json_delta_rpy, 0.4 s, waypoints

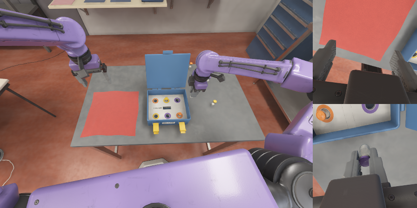R 454 -271 140, 0 0 -100, 99 -14 0, 18. L 513 184 255, 0 0 -100, 0 -100 0, 94. Base. Head -10 60. Camera 115 -12 675, 49 -9 -87, -17 -98 0

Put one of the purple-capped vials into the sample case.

{"right": {"position": {"x": -43.4, "y": 108.6, "z": -7.3}, "rotation": {"roll": 0.2, "pitch": 0.3, "yaw": 0.0}, "grip": 0.13}, "left": {"position": {"x": 0.2, "y": 0.1, "z": -0.7}}, "base": {"forward": -0.1, "left": 0.0, "turn_left": 0.0}}
